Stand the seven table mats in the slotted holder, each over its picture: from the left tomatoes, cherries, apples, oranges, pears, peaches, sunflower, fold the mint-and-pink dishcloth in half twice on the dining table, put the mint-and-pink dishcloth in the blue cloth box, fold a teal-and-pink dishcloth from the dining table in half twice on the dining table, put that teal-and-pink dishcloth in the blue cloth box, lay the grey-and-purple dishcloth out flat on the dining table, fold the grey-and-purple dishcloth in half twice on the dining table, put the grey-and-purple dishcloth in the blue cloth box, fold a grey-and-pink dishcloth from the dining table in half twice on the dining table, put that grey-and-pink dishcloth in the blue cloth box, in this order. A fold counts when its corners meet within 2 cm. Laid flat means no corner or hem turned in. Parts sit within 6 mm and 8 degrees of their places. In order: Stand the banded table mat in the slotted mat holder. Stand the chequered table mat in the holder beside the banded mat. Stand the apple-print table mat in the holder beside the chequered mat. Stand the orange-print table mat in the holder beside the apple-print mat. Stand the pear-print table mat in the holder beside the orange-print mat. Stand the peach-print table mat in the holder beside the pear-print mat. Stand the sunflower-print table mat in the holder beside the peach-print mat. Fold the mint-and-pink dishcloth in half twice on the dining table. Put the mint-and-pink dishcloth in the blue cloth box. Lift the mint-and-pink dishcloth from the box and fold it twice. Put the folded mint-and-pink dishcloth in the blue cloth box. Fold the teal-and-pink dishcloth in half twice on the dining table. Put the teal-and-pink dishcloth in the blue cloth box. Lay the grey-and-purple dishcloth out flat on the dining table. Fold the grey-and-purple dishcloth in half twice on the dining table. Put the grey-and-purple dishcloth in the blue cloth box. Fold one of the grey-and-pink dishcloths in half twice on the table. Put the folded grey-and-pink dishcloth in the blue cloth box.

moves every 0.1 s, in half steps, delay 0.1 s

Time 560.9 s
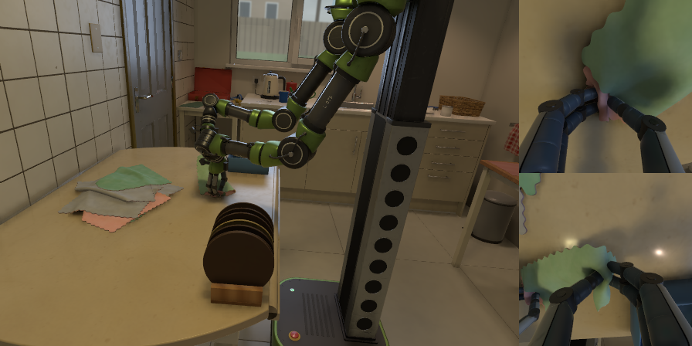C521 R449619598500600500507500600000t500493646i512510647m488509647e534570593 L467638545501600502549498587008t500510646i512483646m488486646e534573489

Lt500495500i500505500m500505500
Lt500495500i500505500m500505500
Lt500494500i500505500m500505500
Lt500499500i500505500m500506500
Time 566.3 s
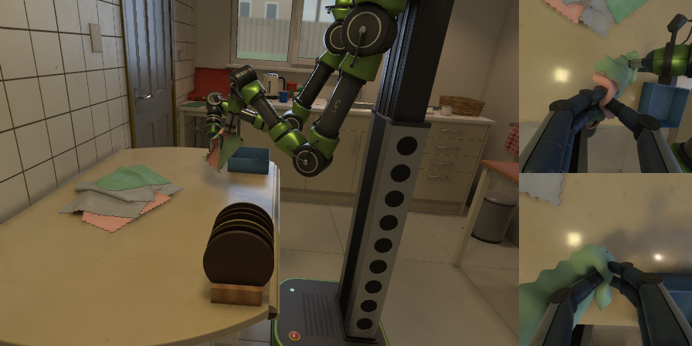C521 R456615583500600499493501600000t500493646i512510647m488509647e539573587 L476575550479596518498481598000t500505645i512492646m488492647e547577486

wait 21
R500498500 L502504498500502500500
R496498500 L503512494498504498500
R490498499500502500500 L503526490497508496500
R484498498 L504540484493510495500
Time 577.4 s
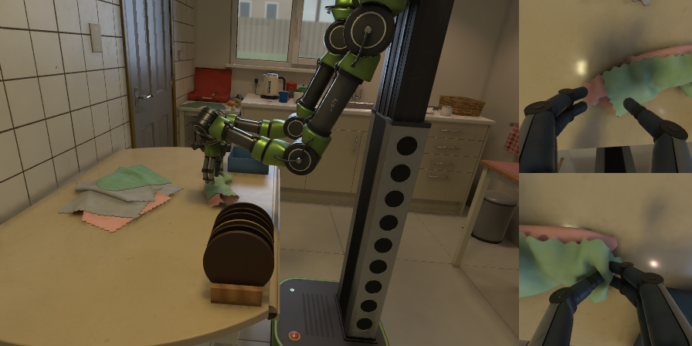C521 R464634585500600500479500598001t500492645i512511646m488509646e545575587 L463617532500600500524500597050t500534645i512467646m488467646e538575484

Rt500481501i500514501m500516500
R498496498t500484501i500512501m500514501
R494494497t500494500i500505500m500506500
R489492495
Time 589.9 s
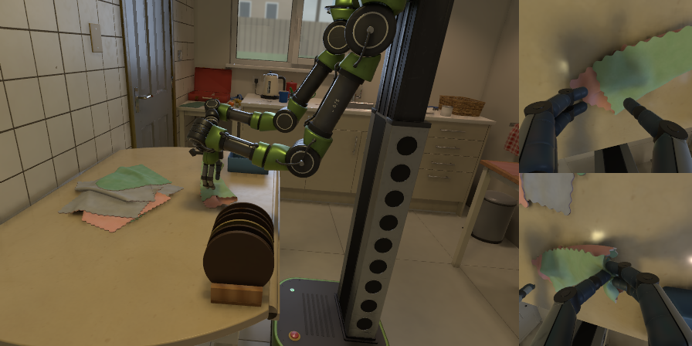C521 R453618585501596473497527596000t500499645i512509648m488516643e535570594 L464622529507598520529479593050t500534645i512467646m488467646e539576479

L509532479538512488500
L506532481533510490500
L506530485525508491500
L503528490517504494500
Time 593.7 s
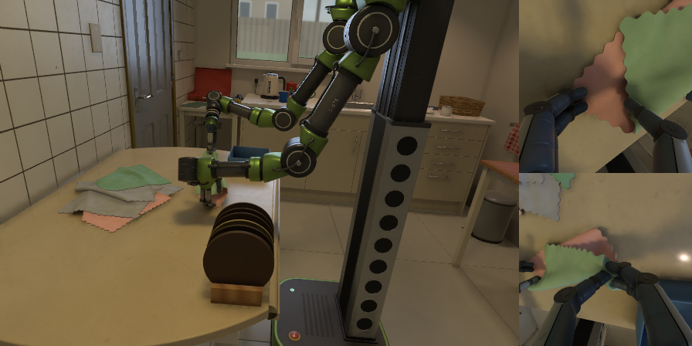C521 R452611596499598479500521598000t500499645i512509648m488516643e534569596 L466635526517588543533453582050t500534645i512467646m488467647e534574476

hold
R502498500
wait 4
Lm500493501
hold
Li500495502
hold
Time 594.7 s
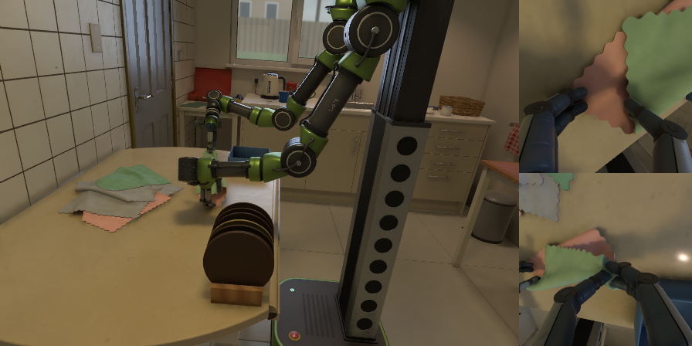C521 R452611596499598479500521598000t500499645i512509648m488516643e534569597 L466635526517588543533453582050t500534645i512467647m488467647e534574476

hold
R500492496502502500500 L504498497
R501484494502506502500 L505490495i500495501
R504468486503512504500 L507472489
R507454479505518505500 L510456481500498500500i500497500
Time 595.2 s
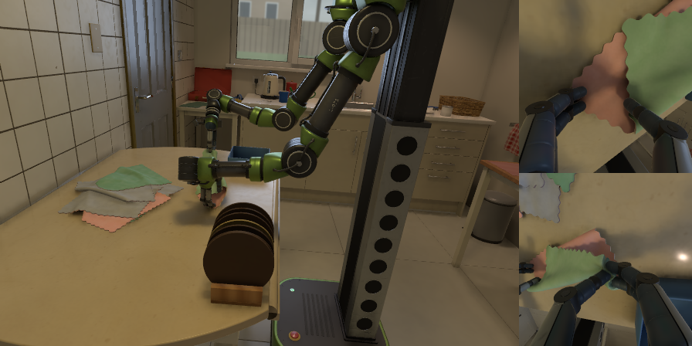C521 R452608595497598480504520598000t500499644i512509648m488516643e535570596 L466632525517588543533453582055t500534645i512463648m488462648e535575476

R507436473509524507500 L516448472496490500500i500501499m500502499
R508428467509528509500 L522450466490482499500i500504498m500505499
R506424465509530511500 L526462465486476498500i500504499m500505499
R507424463507530511500 L526472465484476500500
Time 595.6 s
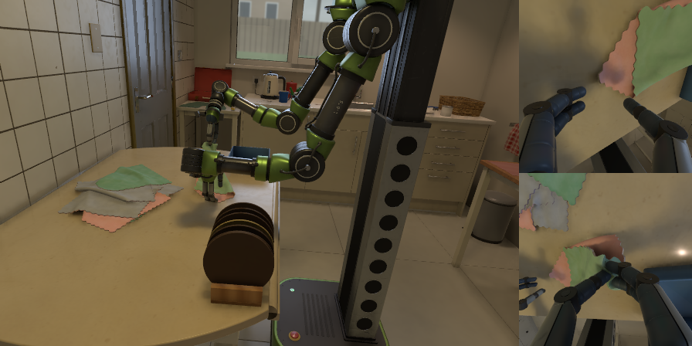C521 R453598591490599486517515597000t500499644i512509648m488515643e540573592 L469625520514590541525457587051t500534645i512466647m488465647e543577474

R505424462505528511500 L524480467484474500500m500502500
R503426460503528512500 L524484469484474500500
R503428458500528514500 L524486471484474498500
R503430456498528516500 L524486469484474500500
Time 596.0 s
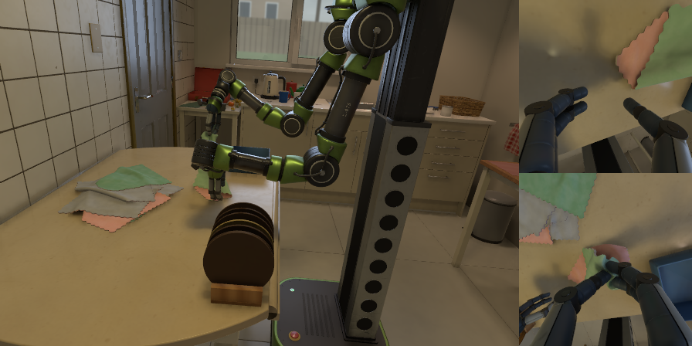C521 R453583583480598491534515593000t500499644i512509648m488515643e543574589 L473622514508594532510467594050t500534645i512467647m488467647e552579473

R504430454498526516500 L524486469484474500500
R502428454498526518500 L526486469484474500500
R500428454496526518500 L524486471482474500500
R500430454496524518500 L524486469482474500500
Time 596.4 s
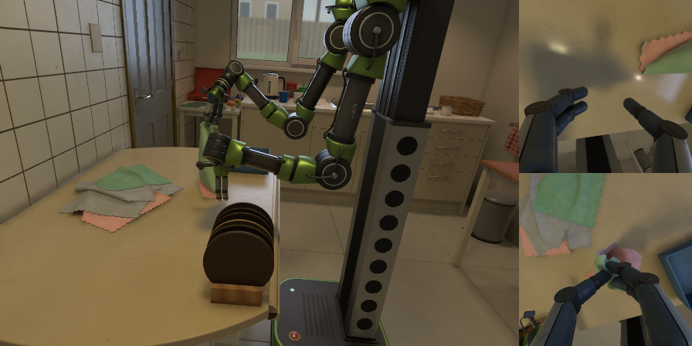C521 R452573576471595493545520587000t500500644i512509648m488515643e545575586 L476620509504597525496475597050t500534645i512467647m488467647e560581472

R500432454494522517500 L524486469482474500500
R500432454492520519500 L524486469484474498500
R500432452490518519500 L524486471484474498500
R500432450489516521500 L526486471484474500500
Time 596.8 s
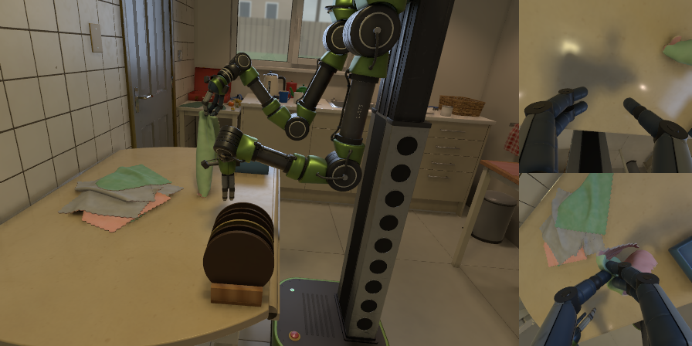C521 R452560567459591494554530579000t500500644i512509648m488515643e545576583 L481617503502599514479486597050t500534645i512467647m488467647e567581472

R498434449487514521500 L524486471484474500500
R498436451487512523500 L524488471484474500500
R497440455485510520500 L521488472484476500500
R499446460488508519500 L519490476486480500500
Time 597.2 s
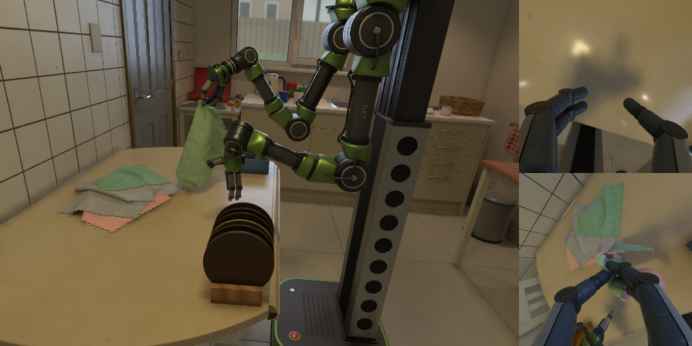C521 R451550560448585491555541573000t500500644i512509648m488515643e545575580 L484616498500600506466494594050t500534645i512467647m488467647e574581471

R500458470490506513500 L514490482490486501500
R498472480495504509500 L512494487492490499500
hold
R500494496
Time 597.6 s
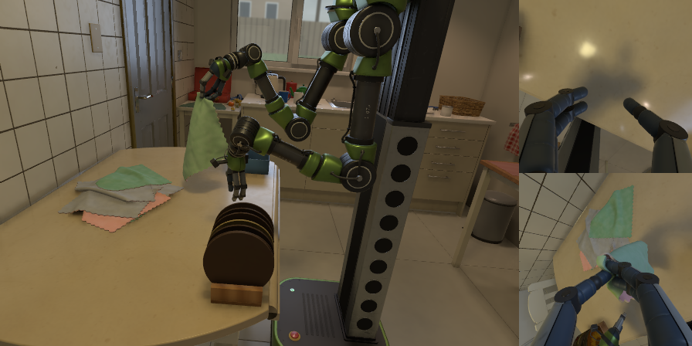C521 R450544555443581489554547570000t500500644i512509648m488515643e544575579 L486614495500600501459499591050t500534645i512467647m488467647e576581471

hold
L502498500
hold
hold
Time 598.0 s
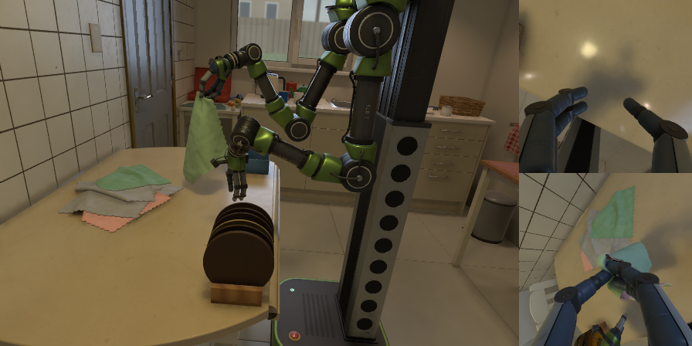C521 R450544555443581489554547570000t500500644i512509648m488515643e544575579 L486614495500600501459500591050t500534645i512467647m488467647e576581471

hold
hold
hold
hold
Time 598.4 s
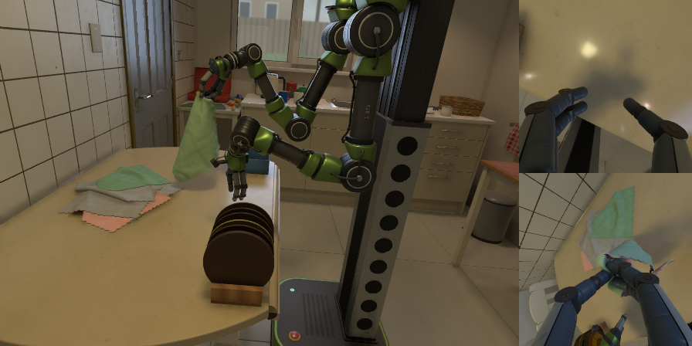C521 R450544555443581489554547570000t500500644i512509648m488515643e544575579 L486614495500600501459500591050t500534645i512467647m488467647e576581471

hold
hold
hold
hold
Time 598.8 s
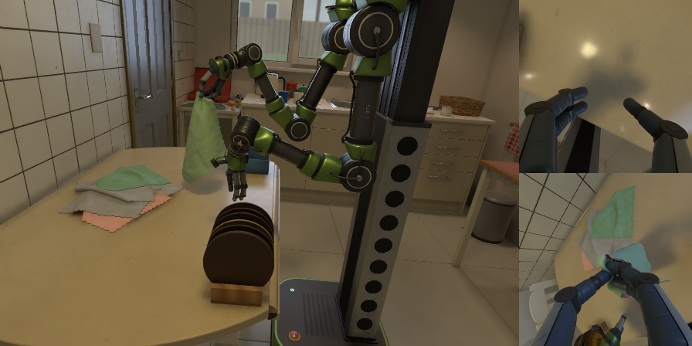C521 R450544555443581489554547570000t500500644i512509648m488515643e544575579 L486614495500600501459499591050t500534645i512467647m488467647e576581471

hold
hold
hold
hold
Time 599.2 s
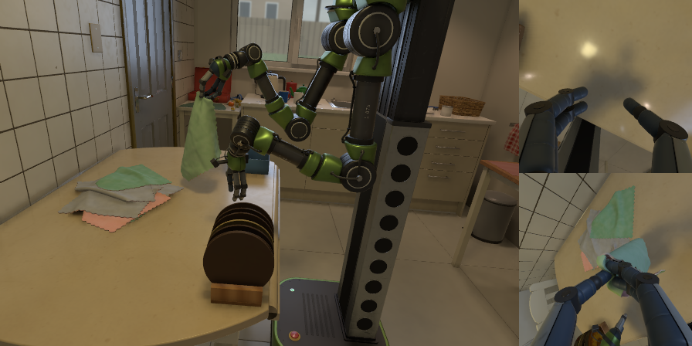C521 R450544555443581489554547570000t500500644i512509648m488515643e544575579 L486614495500600501459500591050t500534645i512467647m488467647e576581471

hold
hold
hold
hold
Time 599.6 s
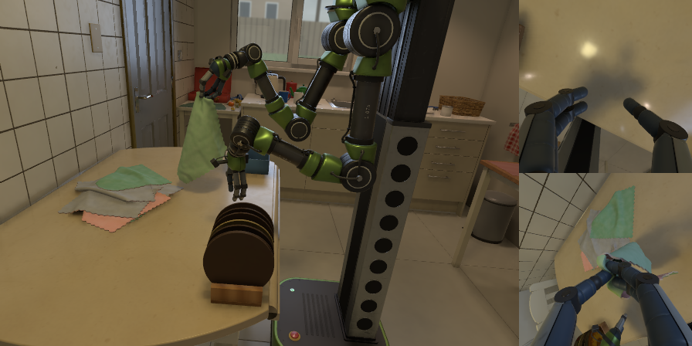C521 R450544555443581489554547570000t500500644i512509648m488515643e544575579 L486614495500600501459500591050t500534645i512467647m488467647e576581471

hold
hold
hold
hold
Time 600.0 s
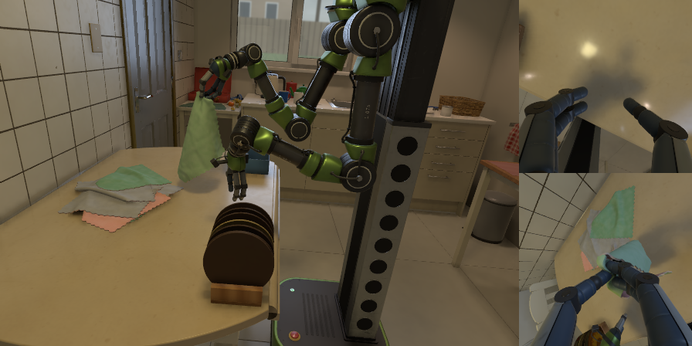C521 R450544555443581489554547570000t500500644i512509648m488515643e544575579 L486614495500600501459500591050t500534645i512467647m488467647e576581471

hold
hold
hold
hold
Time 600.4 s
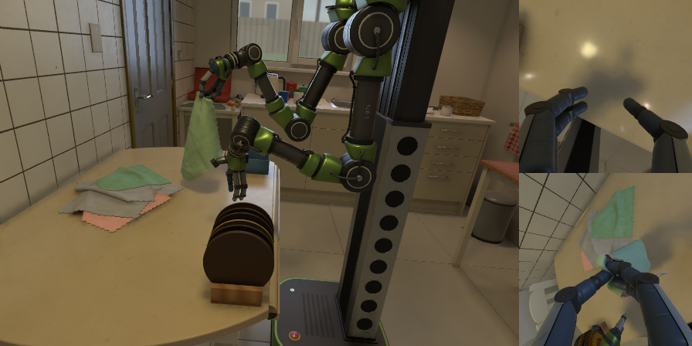C521 R450544555443581489554547570000t500500644i512509648m488515643e544575579 L486614495500600501459500591050t500534645i512467647m488467647e576581471

hold
hold
hold
hold
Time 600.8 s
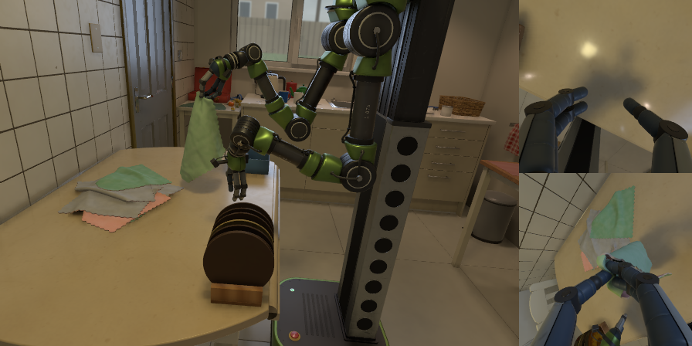C521 R450544555443581489554547570000t500500644i512509648m488515643e544575579 L486614495500600501459500591050t500534645i512467647m488467647e576581471

hold
hold
hold
hold
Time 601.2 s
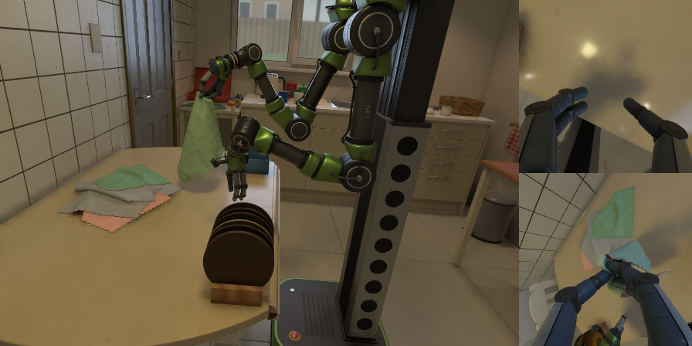C521 R450544555443581489554547570000t500500644i512509648m488515643e544575579 L486614495500600501459500591050t500534645i512467647m488467647e576581471

hold
hold
hold
hold
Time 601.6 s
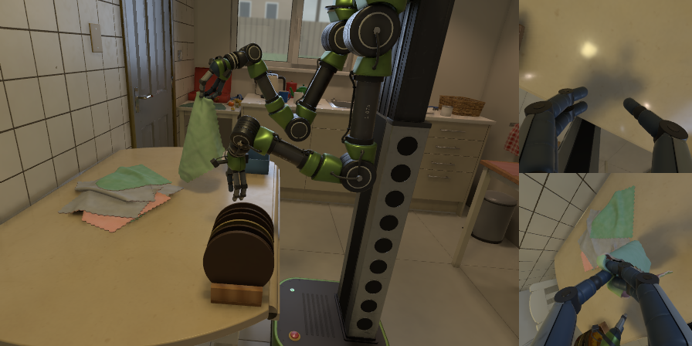C521 R450544555443581489554547570000t500500644i512509648m488515643e544575579 L486614495500600501459500591050t500534645i512467647m488467647e576581471

hold
hold
hold
hold
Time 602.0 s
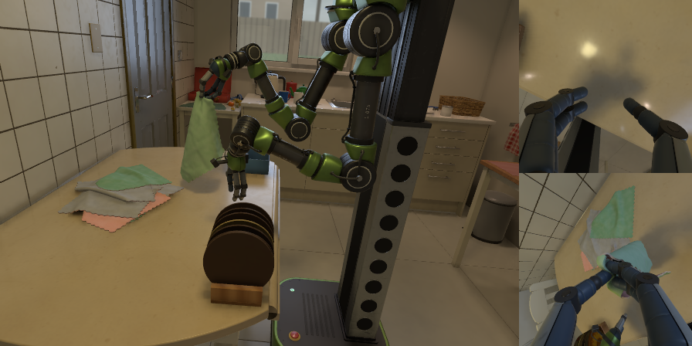C521 R450544555443581489554547570000t500500644i512509648m488515643e544575579 L486614495500600501459500591050t500534645i512467647m488467647e576581471

hold
hold
hold
hold
hold
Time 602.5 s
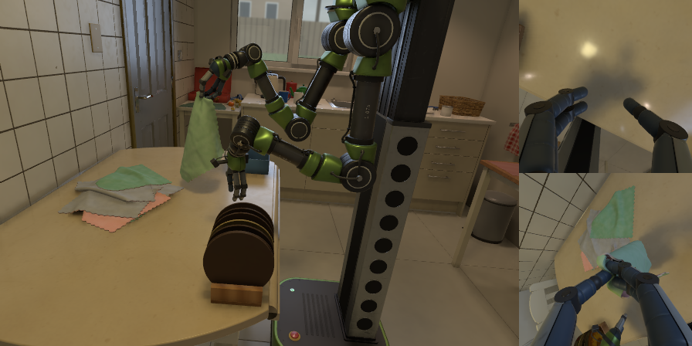C521 R450544555443581489554547570000t500500644i512509648m488515643e544575579 L486614495500600501459500591050t500534645i512467647m488467647e576581471

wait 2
R507498495498500500500
R514498488
R523500473496498498500
R533500460495498495500
R545502447493496491500
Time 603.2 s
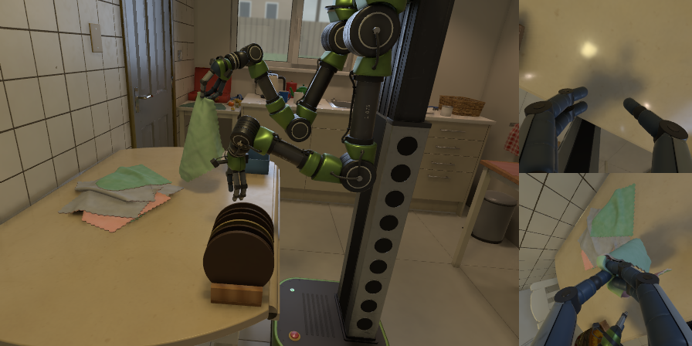C521 R452544553444582487554548569000t500500644i512509648m488515643e546576578 L486614495500600501459500591050t500534645i512467647m488467647e576581471

R550502440493496491500
R554502436493494491500
R554502436493494491500
R554502436491494489500
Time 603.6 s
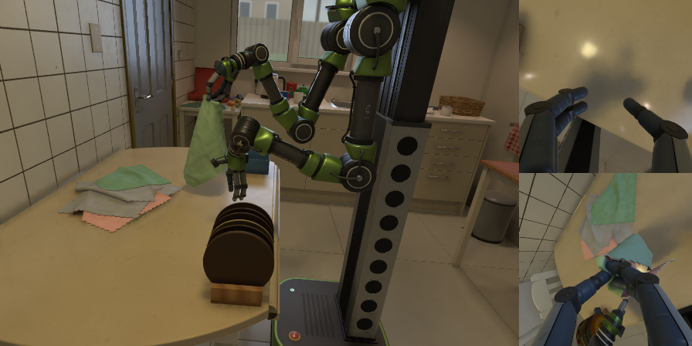C521 R461545541449584482555548569000t500500644i512509648m488515643e549577575 L486614495500600501459500591050t500534645i512467647m488467647e576581471

R554502434491494489500
R554504436491494489500
R551510442493494489500
R530522471499494490500
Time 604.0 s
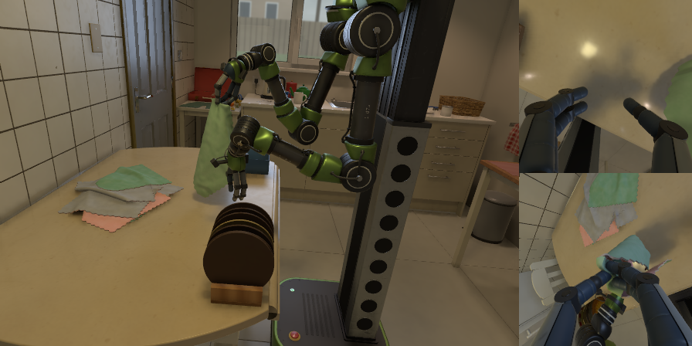C521 R469546531454586477555548568000t500500644i512509648m488515643e551577572 L486614495500600501459500591050t500534645i512467647m488467647e576581471

R507536505505494493500
R486544535509496493500
R476546547511496495500
R472544551513496495500
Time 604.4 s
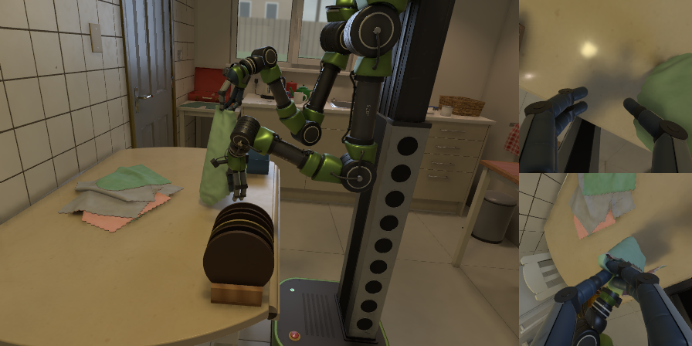C521 R469553532459589479555542572000t500500644i512509648m488515643e554578574 L486614495500600501459499591050t500534645i512467647m488467647e576581471

R472542551513496495500
R474542549513496495500
R474544549511494495500
R472546549511492495500
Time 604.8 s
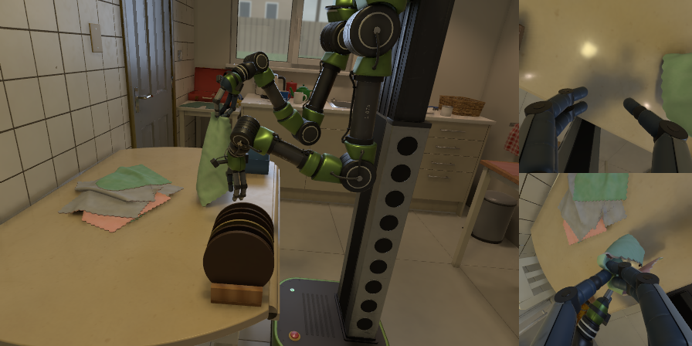C521 R465560540462591484555536576000t500500644i512509648m488515643e554578576 L486614495500600501459499591050t500534645i512467647m488467647e576581471

R472546549511492495500
R472546547511492495500
R472548547511490495500
R472548547511490493500
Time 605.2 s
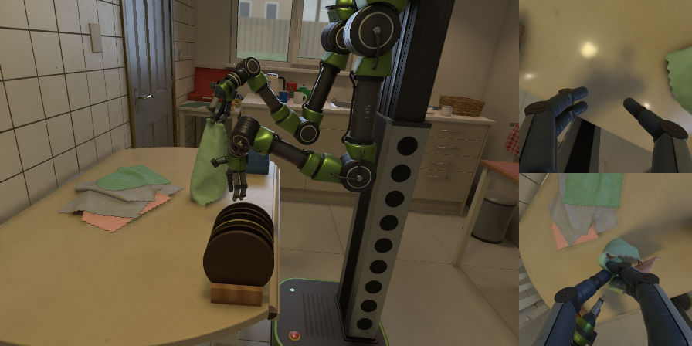C521 R460568549466593487552530580000t500500644i512509648m488515643e553578579 L486614495500600501459499591050t500534645i512467647m488467647e576581471

R472548547509490493500
R472548545509490493500
R474548545509488495500i500474488
R474548545511488495500
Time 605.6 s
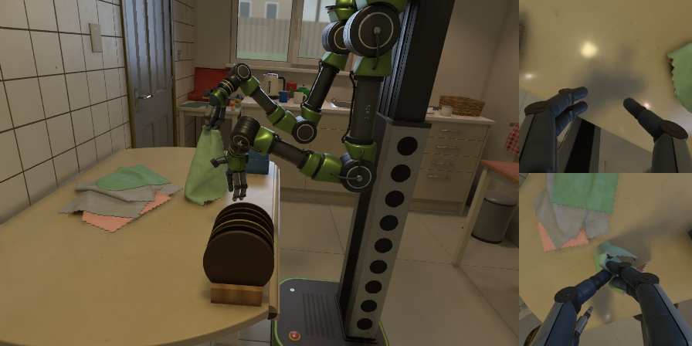C521 R455577557470595491547523585000t500500644i512509648m488515643e550577580 L486614495500600501459499591050t500534645i512467647m488467647e576581471

R474548545511490493500
R472548545509490493500
R472546545509490493500
R472548545509490495500
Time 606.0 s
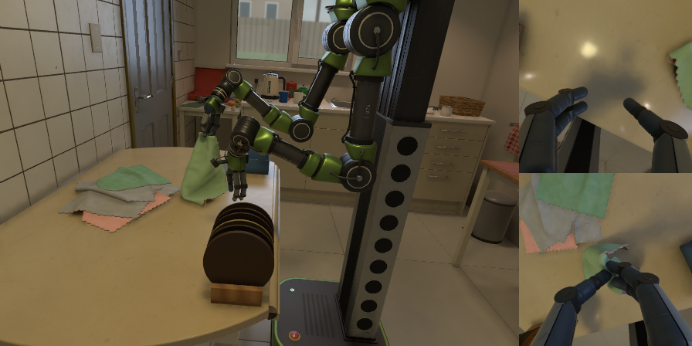C521 R450585564475597494542517589000t500500644i512509649m488515643e547576582 L486614495500600501459499591050t500534645i512467647m488467647e576581471

R474548545509490495500
R477546543509490495500
R477542542507490495500
R479540538506490497500
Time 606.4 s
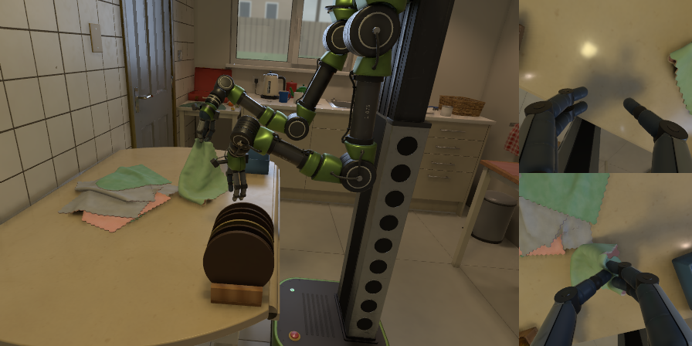C521 R446594572478598497537511592000t500500644i512509649m488515643e543575584 L486614495500600501459499591050t500534645i512467647m488467647e576581471

R480538536504490497500
R482538536504490498500
R483538536504490498500
R484538534504492498500
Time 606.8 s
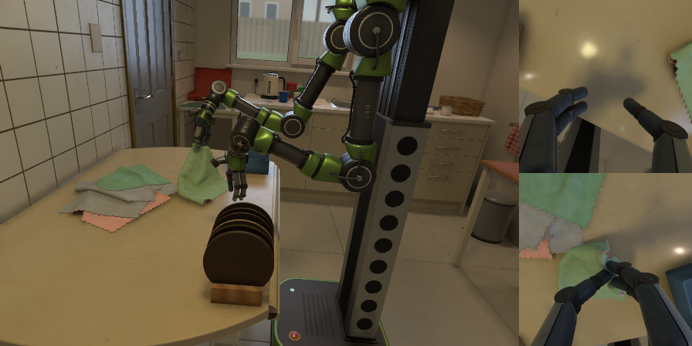C521 R442601579481598499532508595000t500500644i512509649m488515643e540573586 L486614495500600501459499591050t500534645i512467647m488467647e576581471

R484538534504492498500
R482538534502492498500
R482538534502490498500
R482538536502490498500
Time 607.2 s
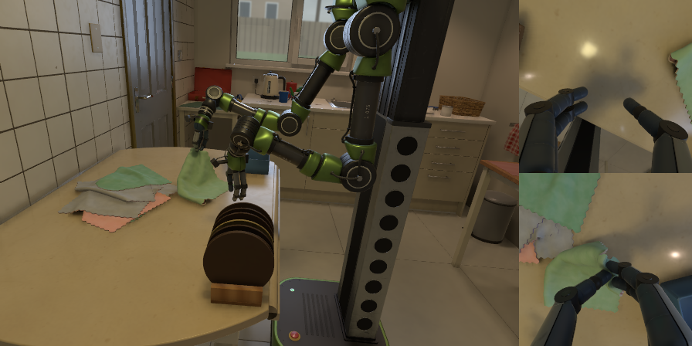C521 R439608585482598499527506596000t500500644i512509649m488515643e536572588 L486614495500600501459499591050t500534645i512467647m488467647e576581471

R484538534504490498500
R483538536504490498500
R486538535504492498500
R486536533502492498500
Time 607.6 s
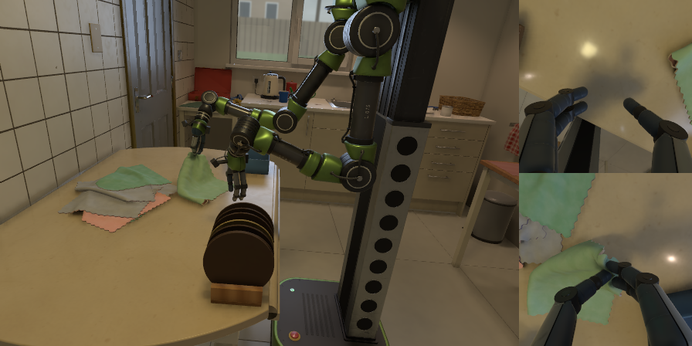C521 R435615591483599500521503598000t500500644i512509649m488515643e532569591 L486614495500600501459500591050t500534645i512467647m488467647e576581471

R488532529502492498500
R491530525502492498500
R491526523
R493524521502494500500
